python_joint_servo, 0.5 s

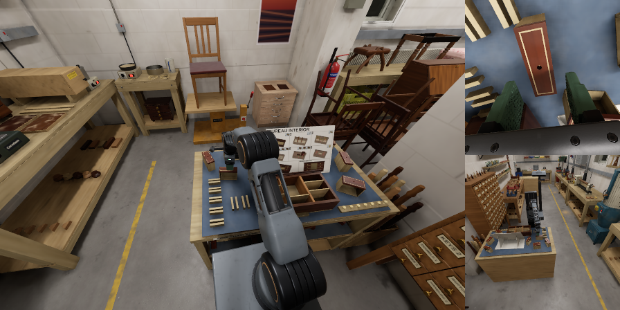R joints -5 50 78 0 52 -72, 609 50 903, 0 0 -100, 98 -22 0, 55. Torso joints 531. Base. Head -11 45. Camera 21 151 1562, 70 -14 -70, -19 -98 0
arm.servo_j([-0.090, 0.872, 1.359, 0.003, 0.907, -1.264])
arm.gripper.move(0.055)
torso.move(0.531)
base.move(0.000, 0.000, 0.000)
head.move(-0.192, 0.777)

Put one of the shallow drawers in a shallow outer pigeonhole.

arm.servo_j([-0.107, 0.915, 1.347, 0.001, 0.877, -1.246])
